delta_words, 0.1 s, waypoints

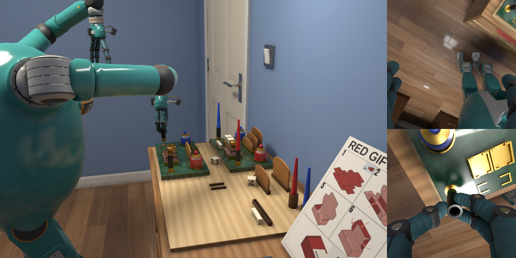R -137 404 1266, -1 100 -5, -17 -5 -98, 7, tips 0 -12 144, 12 11 146, -12 13 146. L -392 124 1353, 0 100 -1, 62 -1 -78, 126, tips 0 75 145, 12 -74 147, -12 -74 147. Base. Camera 507, -1 31 95, 100 3 0

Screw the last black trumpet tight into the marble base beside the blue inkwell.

R down 2 tipaway 0 close 7t500515493i500488495m500486494 L down 1 near 1 tipaway 0 B500501500
